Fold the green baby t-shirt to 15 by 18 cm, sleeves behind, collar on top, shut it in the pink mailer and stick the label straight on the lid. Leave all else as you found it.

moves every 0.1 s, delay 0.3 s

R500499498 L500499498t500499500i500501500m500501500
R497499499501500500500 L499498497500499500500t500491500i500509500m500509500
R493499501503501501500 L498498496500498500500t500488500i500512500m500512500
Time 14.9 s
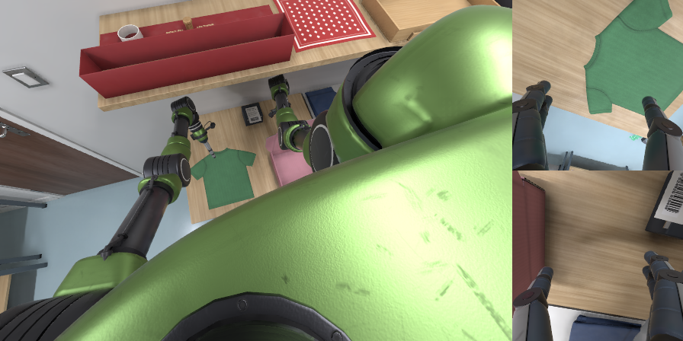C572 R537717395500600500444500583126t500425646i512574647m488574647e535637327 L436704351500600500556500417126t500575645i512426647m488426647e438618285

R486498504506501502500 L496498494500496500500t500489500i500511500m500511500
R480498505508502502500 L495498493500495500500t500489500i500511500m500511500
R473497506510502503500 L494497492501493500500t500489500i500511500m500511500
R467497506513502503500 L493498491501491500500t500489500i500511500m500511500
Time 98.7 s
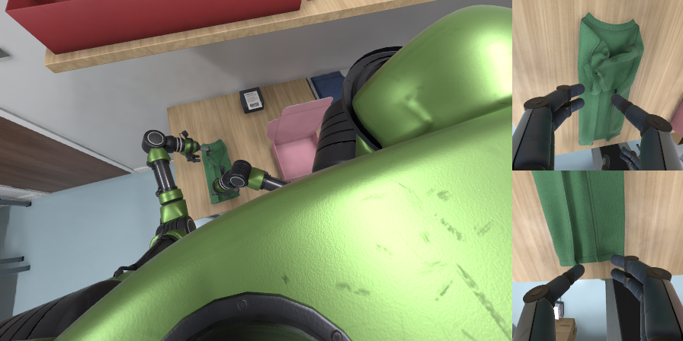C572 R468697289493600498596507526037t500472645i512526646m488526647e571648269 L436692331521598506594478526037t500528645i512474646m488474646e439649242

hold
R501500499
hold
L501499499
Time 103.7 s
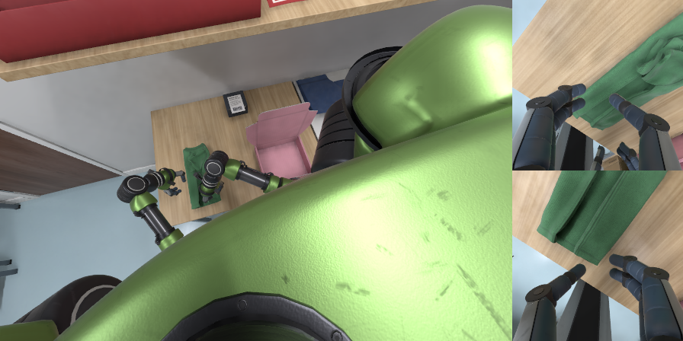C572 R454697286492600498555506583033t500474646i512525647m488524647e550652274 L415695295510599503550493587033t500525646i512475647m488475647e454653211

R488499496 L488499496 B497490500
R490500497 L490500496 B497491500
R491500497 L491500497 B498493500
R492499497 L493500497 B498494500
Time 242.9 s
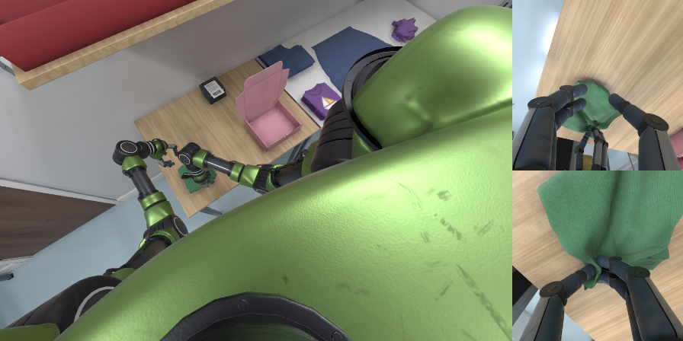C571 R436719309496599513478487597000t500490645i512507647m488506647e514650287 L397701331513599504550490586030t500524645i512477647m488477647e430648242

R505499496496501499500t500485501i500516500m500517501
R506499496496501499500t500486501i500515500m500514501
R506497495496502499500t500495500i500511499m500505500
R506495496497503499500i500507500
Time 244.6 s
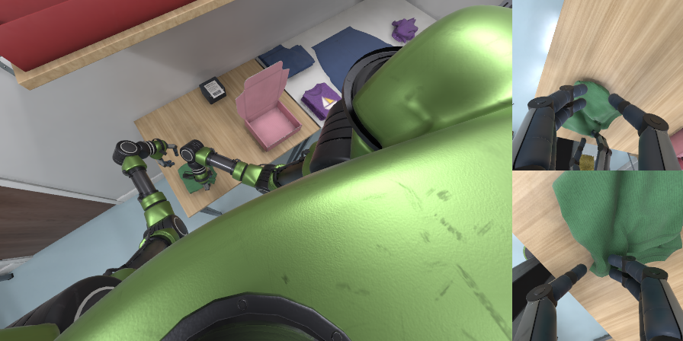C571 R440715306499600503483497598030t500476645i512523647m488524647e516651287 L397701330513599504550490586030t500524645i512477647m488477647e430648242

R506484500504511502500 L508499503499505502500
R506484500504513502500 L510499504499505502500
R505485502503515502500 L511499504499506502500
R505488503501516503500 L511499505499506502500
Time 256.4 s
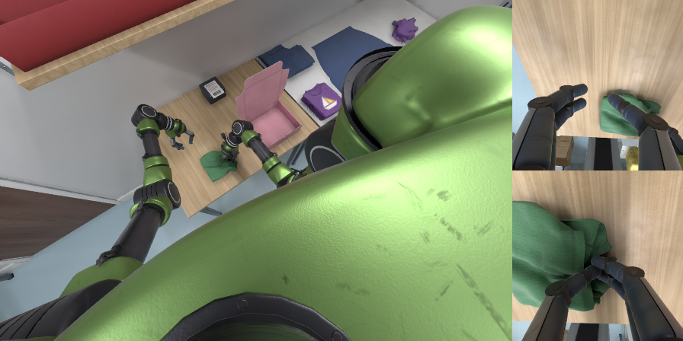C572 R466720341490599499582509557000t500498644i512500646m488505647e536654282 L411698349504599485587504550030t500524645i512477647m488477647e426633269

R501499499502500497500t500514491i500490493m500488492
R501499499504500495500t500496499i500506499m500503498
R501500500506500493500t500483501i500516500m500513499
R502499501507500490500t500480503m500516501
R504498502508500489500t500484502i500515501
R505495503507500490500t500493501i500509501
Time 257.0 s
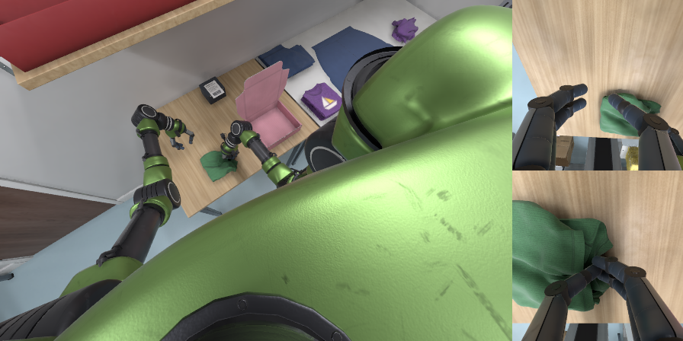C572 R466720341493600501582505557000t500497643i512502646m488506646e536654281 L411698349504599485587504550030t500524645i512477647m488477647e426633269

R506493503506500492500t500498500m500502500
R507491503504500494500
R507490503503500496500
R505492502
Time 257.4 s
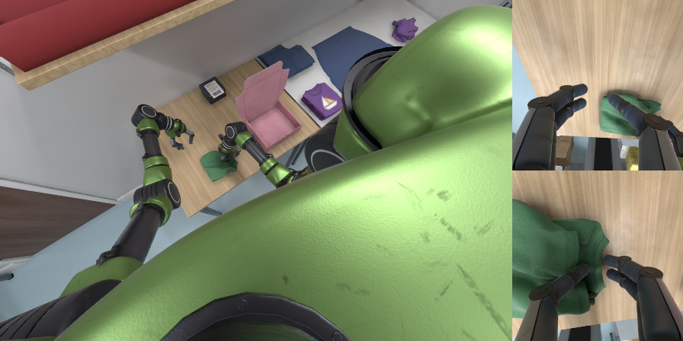C572 R467720342504600509582492557023t500478646i512517646m488520647e536654281 L411698349504599485587504550030t500524645i512477647m488477647e426633269

hold
hold
hold
R501498499500500501500 L504499501500500501500
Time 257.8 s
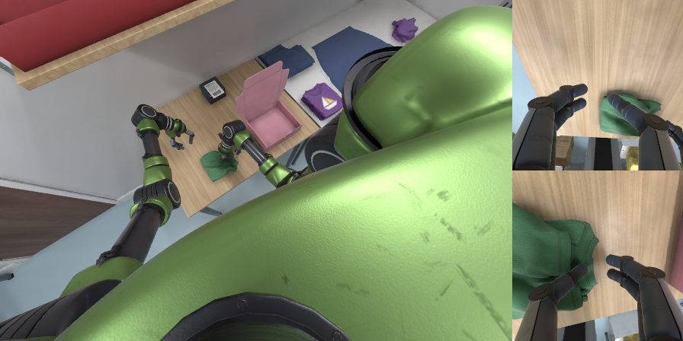C572 R470717343511598514581483556026t500478646i512520646m488521646e536654281 L411698349504599485587504550030t500524645i512477647m488477647e426633269

R501495499499500502500 L508499503t500496499i500504499m500503499
R502492498499500503500 L513499506t500498500i500502500m500502500
R502489498498500504500 L517500507500500501500t500495498i500504499m500504499
R503487497498499506500 L522501509499500502500t500500501i500500501m500501500
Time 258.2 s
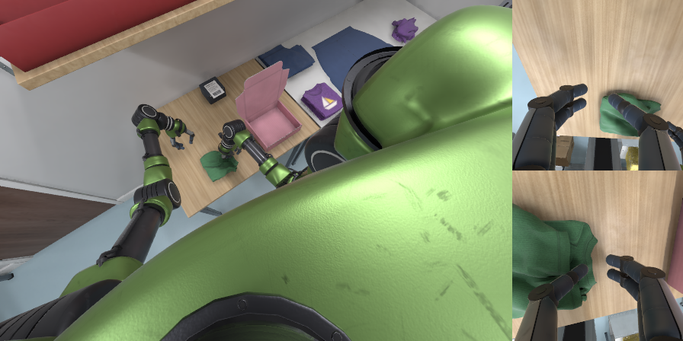C572 R470716344510598514581483556026t500478646i512520646m488521646e536654281 L412698350503599485587505550030t500524645i512477647m488477647e427633269

R503485496498499507500 L527501509499500502500t500501501
R504487495498500507500 L529501509499500502500t500502501i500499500m500499501
R504489493497500507500 L529501506499500502500
R503491492497500507500 L529502504499500502500
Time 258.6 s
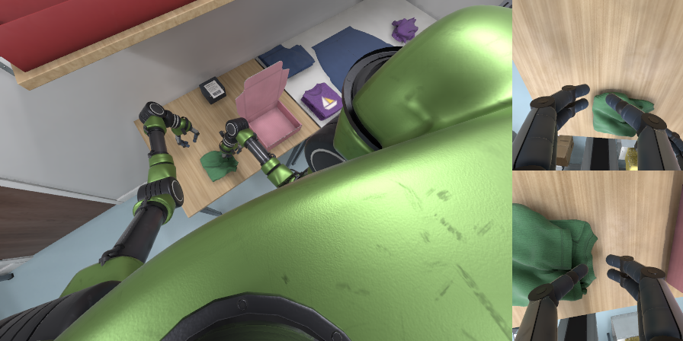C572 R471712343504599512581489557026t500478646i512520646m488521646e537654280 L418699353502599484587506550024t500521645i512480647m488480646e429633271

R502491490497500507500 L528503502499500502500
R502492488498500506500 L529503500499500502500
R502493486498500506500 L528504498500500503500
R501494484498500506500 L529504496500500503500
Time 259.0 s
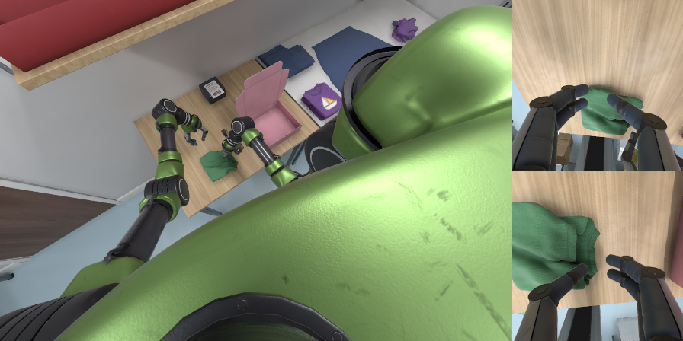C572 R471708341496600509582499557026t500478646i512520646m488521646e540654277 L428699355499598483586509550026t500522646i512479646m488479647e434632273

R500494481497500506500 L530505495500500503500
R499495480497500507500 L530506493
R499496478497500506500 L530506493500500502500
R499497479498500506500 L527506492500500502500
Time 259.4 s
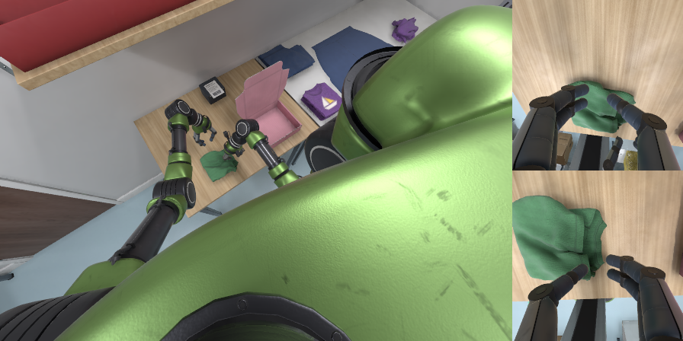C572 R472706336488599506582506557026t500478646i512520646m488521646e543654273 L438701355496598482586513549026t500522646i512479646m488479647e439634272

R499498481498500505500 L523505492500500502500
R499499485 L517503492
R499499489499500503500 L512502493500500501500
R499499493 L507501495
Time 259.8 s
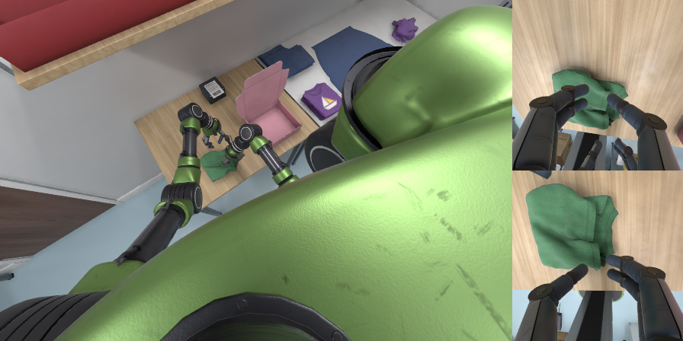C572 R471705329481598503581514557026t500478646i512520646m488521646e546654267 L449704353493598482586515549026t500522646i512479646m488479647e444637269

hold
L501500499
hold
hold
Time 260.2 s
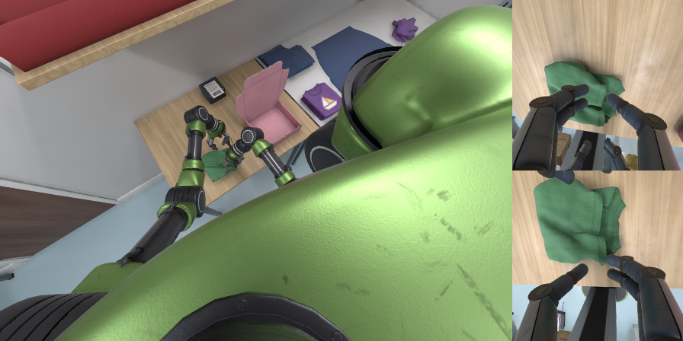C572 R471705325478597502581518556026t500478646i512520646m488521646e548653264 L453705351492598482586516549026t500522646i512479646m488479647e445638267

R500501498 L500500498
R499503498501500499500 L500502497501500499500
R498505499501500498500 L500505495501500498500
R498507500502500497500 L500507494502500497500
R497510500502500497500 L501509493502500496500
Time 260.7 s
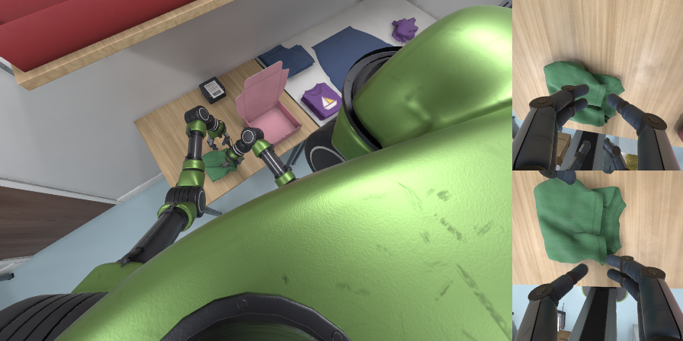C572 R471705325478597502581518557026t500478646i512520646m488521646e549653264 L453705351492598482585516549026t500522646i512479646m488479647e446638267

R497511499503500497500 L501511493503500495500
R497512499503500496500 L501512493503500494500
R497513499503500496500 L500512494503500494500
R497513499503500496500 L500513495503500495500
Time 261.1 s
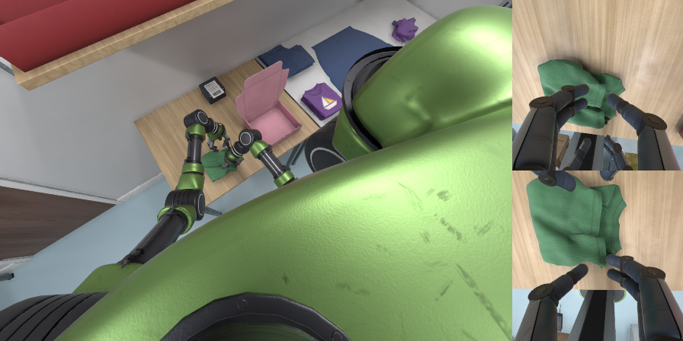C572 R470707325480598503581514557026t500478646i512520646m488521646e548653265 L453707350495598483586513550026t500522646i512479646m488479647e446640264

R498513499503500497500 L500513496503500495500
R498513499502500497500 L500513497
R499513499 L500513497502500498500
R499512499 L500512498501500499500
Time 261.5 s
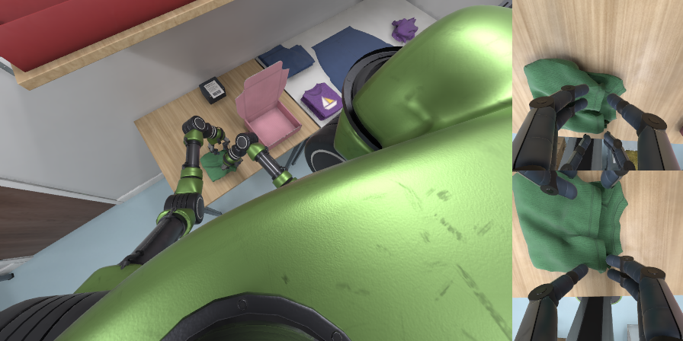C572 R469712325485599507582508557026t500478646i512520646m488521646e548653266 L453712348502599487587505549026t500522646i512479646m488479647e444642261

R500510499 L500511498
R500507499 L500507499
R500505499 L500505499
hold
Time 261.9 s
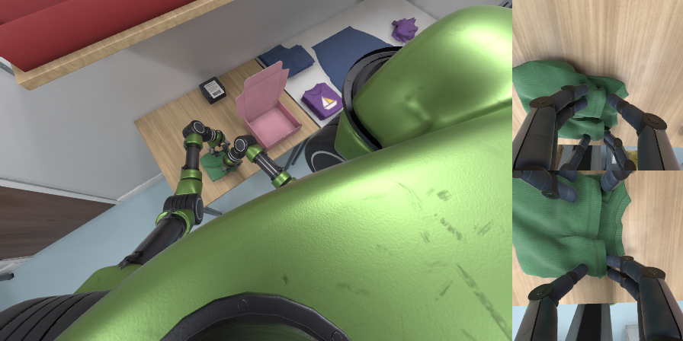C572 R469717326488599508582505557026t500478646i512520646m488521646e548654268 L453717347505599489587501550026t500522646i512479646m488479647e444642261

hold
hold
Rt500501500
Lt500499500m500501500
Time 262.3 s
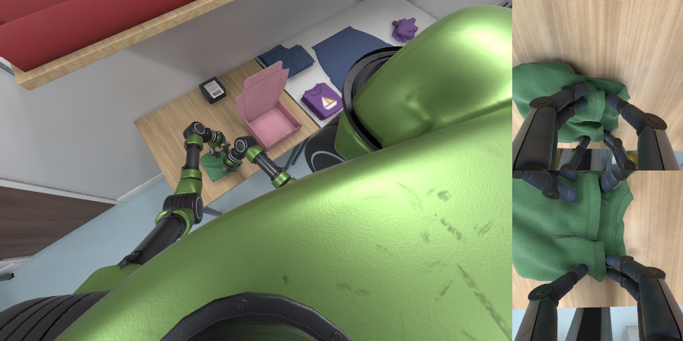C572 R469719326488599508582505557025t500478645i512520646m488521646e548654268 L453719347505599489587501550026t500522646i512480646m488479647e444642261

Rt500505500i500495500m500495500 Lt500495500i500504501m500505500
Rt500505500 L500500498
R499500498t500505500i500495500m500495500 L499500498t500495500i500505500m500506500
Rt500505500i500495500m500495500 Lt500495500i500506500m500506500
R498500498t500505500i500495500m500495500 L498499498t500495500i500506500m500506500
R498499498t500505500i500495500m500495500 L498499497t500495500i500506500m500506500
R498499497t500505500i500495500m500495500 L498499497t500495500i500506500m500506500
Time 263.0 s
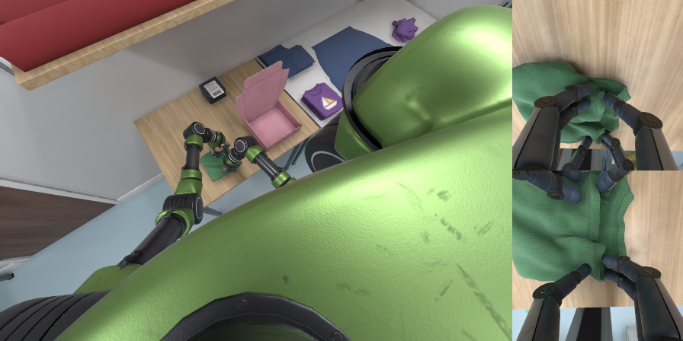C571 R468719325488599508582505557015t500483646i512516647m488516646e548654268 L453719347505599489587501550016t500517646i512484647m488484647e444642261

R498499497t500506500i500495500m500495500 L498499497t500495500i500506500m500506500
R498499497t500506500i500495500m500495500 L498499497t500495500i500507500m500506500
R497499498t500506500i500494500m500494500 L497500497t500494499i500507499m500506499
R497499498t500507499i500493499m500493499 L497500497t500494499i500507499m500507499
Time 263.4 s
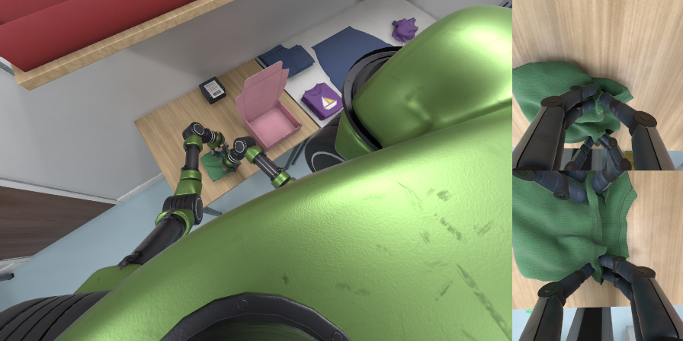C571 R468719325488599508582505557005t500488646i512510647m488511647e548654268 L453719347505599489587501550003t500511646i512490647m488491647e444642261

R497500497t500503499i500492499m500492499 L497499497t500497499i500503499m500503499
R498500497t500505498i500496498m500496498 L498499497t500487494i500511495m500511495
Rt500516493i500488495m500488495 Lt500478488i500518491m500518491
Rt500525487i500482491m500482491 Lt500473484i500522488m500522488
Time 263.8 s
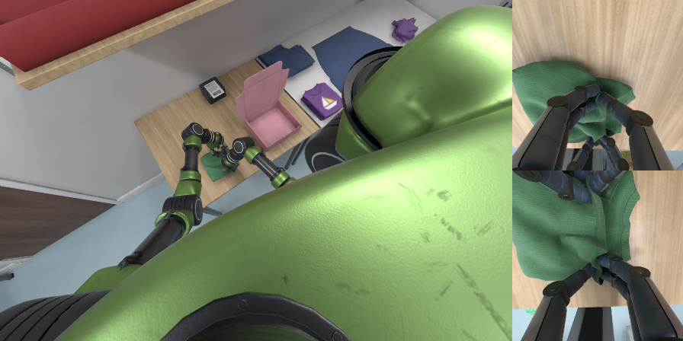C572 R467719324488599509582505557001t500491647i512508648m488509648e547654267 L452719346505599489587501549000t500509647i512494648m488494648e442642260

Rt500530482i500477488m500477488
hold
Rt500528483
Ri500478488
R499498499 L499498499
R499497498 L499497499501500499500
R498494497501500499500 L498495498
R498492496502500498500 L497492497501500498500
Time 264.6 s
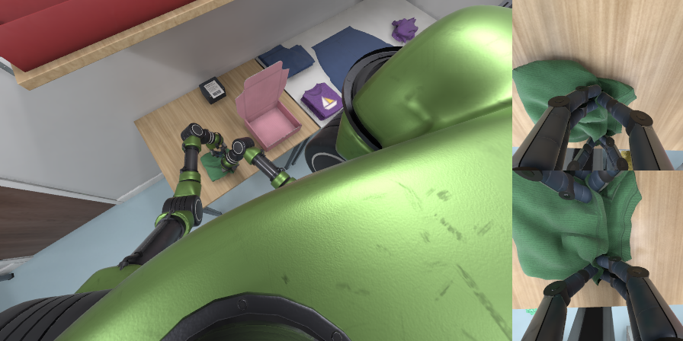C571 R466719324488599508582505557000t500493646i512506648m488507648e548654268 L451719346505599489587501550000t500508646i512496647m488495647e443643260

R497489496503500497500 L496489497502500498500
R496487495503501496500 L495487497502500497500
R496486495503500495500 L495486496502500497500
R495484495503500495500 L494485496502500496500
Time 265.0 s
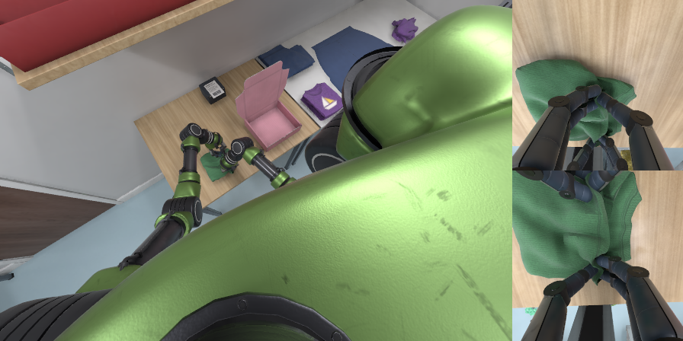C572 R466718324488599509582504557000t500493646i512506648m488507648e548654268 L451718345506599490587500550000t500507646i512496647m488495647e443643258

R495485495503500496500 L494486496502500497500
R496487495503500497500 L495487497502500497500
R497490496502500497500 L497489498502500498500
R498492497 L498492498501500498500
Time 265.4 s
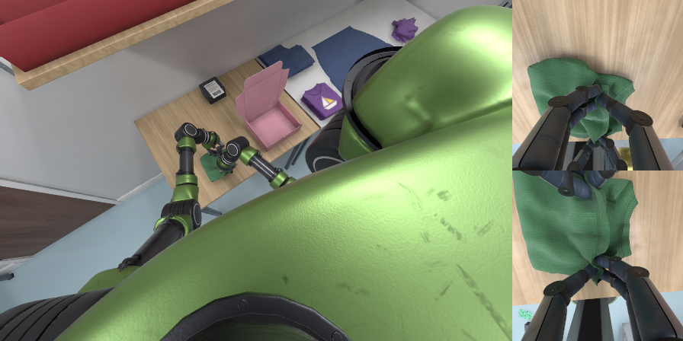C572 R464713322495599513582497557000t500493646i512506648m488507648e548654269 L449713344510599492587495549000t500507646i512496647m488495647e441645256

R499494498501500498500 L498495498
L499497499
hold
hold
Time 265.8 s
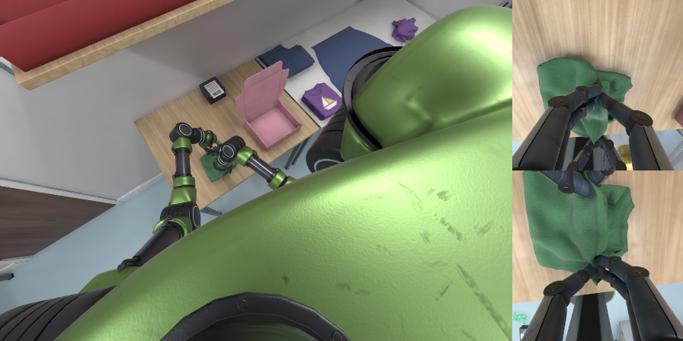C571 R463709321498599516582493557000t500493646i512506648m488507648e548654270 L448709344513599494586491550000t500507646i512496647m488495647e441645254

hold
hold
hold
hold
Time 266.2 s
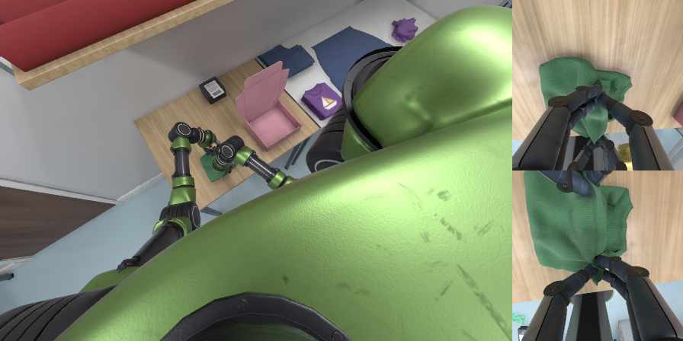C571 R463708321499599516582491557000t500493646i512506648m488507648e548654271 L447708344514599494586491550000t500507646i512496647m488495647e441645254

hold
R498497498 L498497499501500500500
R497494497 L496494498
R495490495500500499500 L494490498502500499500
R493487494501500498500 L492487497502500499500
R490484493501500498500 L488484496503500499500
R488482491501500498500 L485483495503500499500
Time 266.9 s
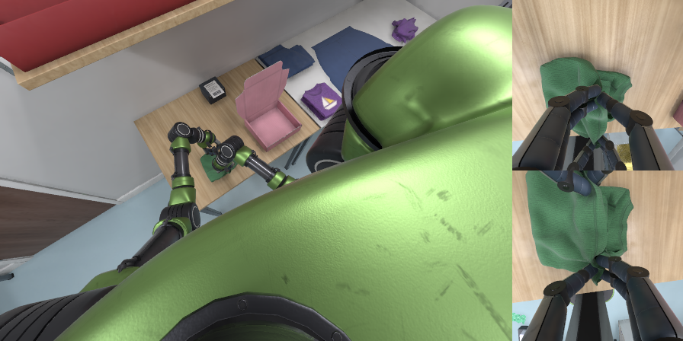C572 R463708321499599516582491557000t500493646i512506648m488507648e548654271 L446708344514599495586490550000t500507646i512496647m488495647e441645253

R487482490501500497500 L483483494503500499500
R485483489 L483484493
R485486489500500498500 L483486492
R484488489499500499500 L483487492501500500500
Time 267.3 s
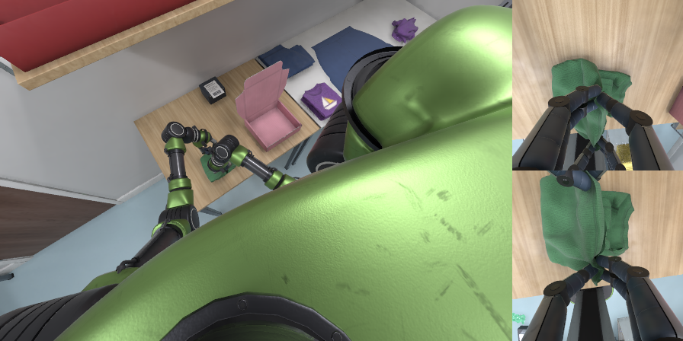C571 R460703319501598517581489557000t500493646i512506648m488507648e546654273 L443703343515599498586488549000t500507646i512496647m488496647e440646251

R483489488498500500500 L482488491501500501500
R483489487 L481489490500500502500
R482490487498500501500 L480490488
R482491487 L480491488499500502500
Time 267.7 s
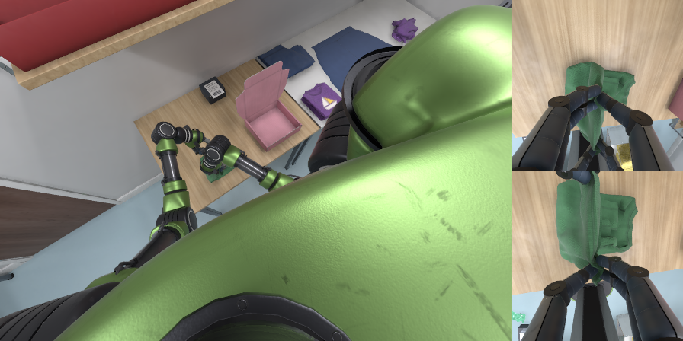C571 R454697315504598518581487557000t500493646i512506648m488507648e542654276 L437697341516599500586486549000t500507646i512496647m488496647e438647249

R483494487499500501500 L482493488
R485495488499500501500 L485495490
R489497491 L488497491500500501500
R491497493499501501500 L491498493
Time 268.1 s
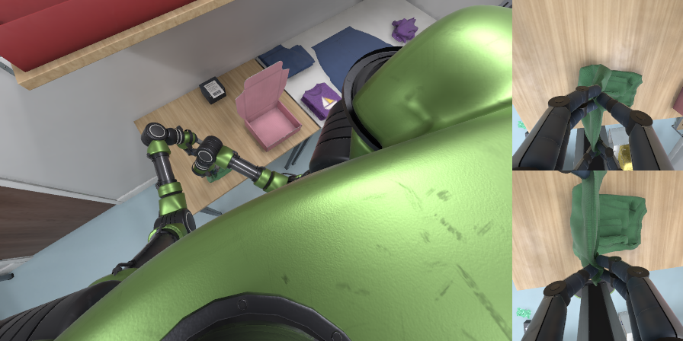C571 R449694311504599516581488557000t500493646i512506648m488507648e538654278 L430694338514599501586487549000t500507646i512497647m488496647e437648247

hold
hold
L500499499
hold
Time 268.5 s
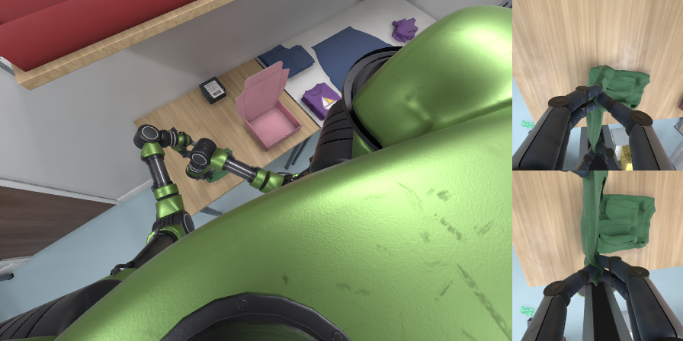C571 R444693308503599515581489557000t500493646i512506648m488507648e535654279 L425693334513599500586489549000t500507646i512497647m488496647e436648246

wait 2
R498500497500500501500 L498499497499500501500
R495501495499500502500 L495500495499500502500
R491502492498499503500 L490501493498500503500
R487503490498499504500 L487503490498500504500
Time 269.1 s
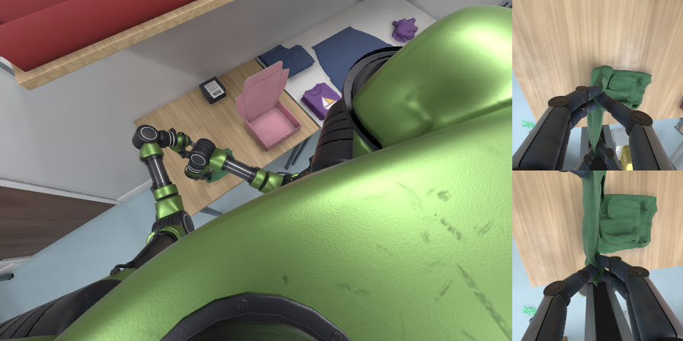C571 R442692307502599514582490557000t500493646i512506648m488507648e534654279 L424693334513599500586489549000t500507646i512497647m488496647e435648246

R483504487497500505500 L483505488497500505500
R481506486496500505500 L481507486496500505500
R480509485496500506500 L480509485496500506500
R480510486496500507500 L481510486496500506500
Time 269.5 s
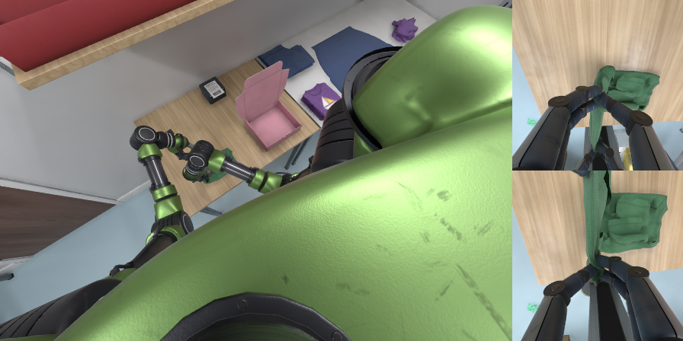C571 R439694304499599512582494557000t500493646i512506648m488507648e534654279 L420693331509600498587493550000t500507646i512497647m488496647e435648245

R482511486496500507500 L482511486496500507500
R483512486495500506500 L483512487495500507500
R484514487496500506500 L483514487496500506500
R485516488496500506500 L484516488496500506500
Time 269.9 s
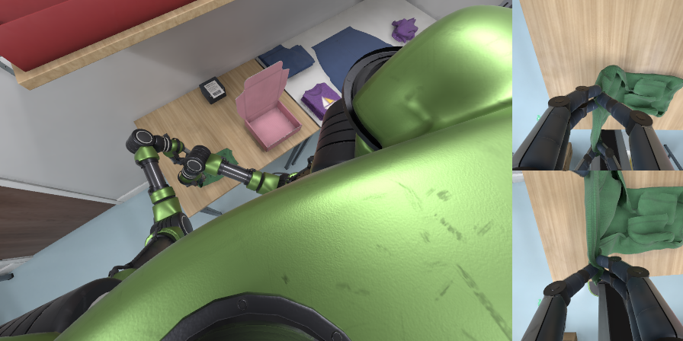C571 R432696300493599508582501557000t500493646i512506647m488507648e532654279 L414696327503600494587501550000t500507646i512497647m488496647e435648244

R486518489496500506500 L485518489496500506500
R486520489496500506500 L486520490496500506500
R487521489496500506500 L487521490496500506500
R487522490496500506500 L487522490497500506500
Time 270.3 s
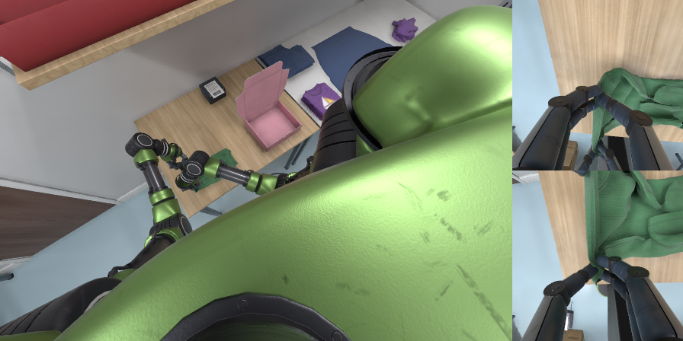C571 R425702295485599502581511557000t500493646i512506647m488507648e531654279 L406702322495599488586511549000t500507646i512497647m488496647e434649243

R488522491496500506500 L488522491497500505500
R489522492497500506500 L488522492497500505500
R491520492497500505500 L490520493497500505500
R493518493498500504500 L492517494497500504500
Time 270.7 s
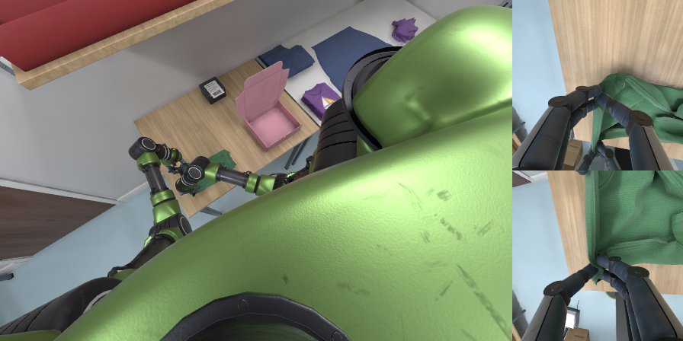C571 R420710291479598497580519556000t500493646i512506647m488507648e530654280 L401710318488598483585519549000t500507646i512497647m488496647e434649243

R495514495498500503500 L495513495498500503500
R496510496499500503500 L496509497499500502500
R498505498499500502500 L498505498
L499502499500500501500
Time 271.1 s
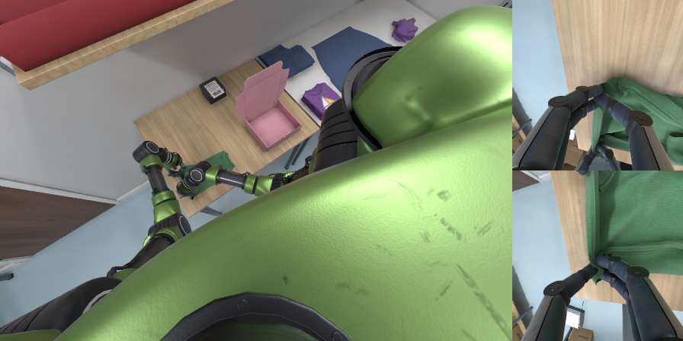C571 R416717289473596494579525555000t500493646i512506647m488507648e528653280 L397717316483596479584525548000t500507645i512497647m488496647e433648243

hold
hold
hold
L501499499500500501500t500478487i500517490m500518490
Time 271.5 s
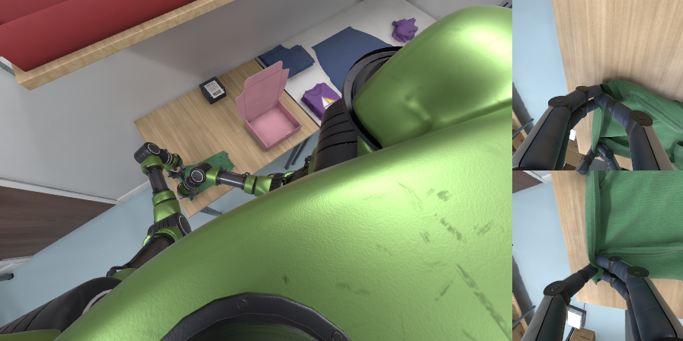C571 R415719288471596493579528555000t500493646i512506647m488507648e527653280 L396719315481596479584527548000t500507645i512497647m488496647e433648244

L500499499499500502500t500492494i500504496m500504496
L499499499498500503500t500509499i500488499m500489499
L498499499497500503500t500515500i500483500m500484500
L497500498497500504500t500517502i500482501m500483501
L496499497497500505500t500509501i500490501m500490501
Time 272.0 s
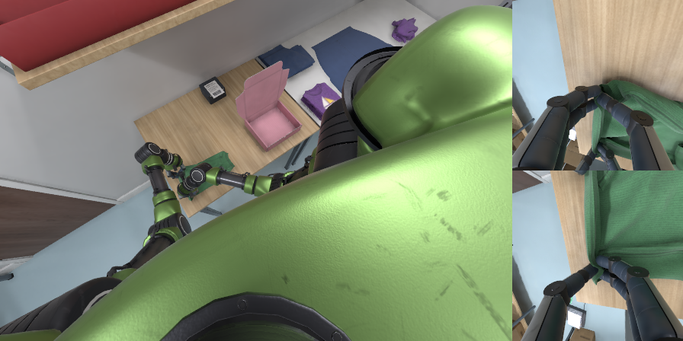C571 R415719288471596493579528555000t500493646i512506647m488507648e527653280 L396719315480595478583528547000t500507644i512495646m488494646e433648244

L495498496497500505500i500497500m500497500
L495497495496499504500
L494495495497499503500
L494493495497499502500
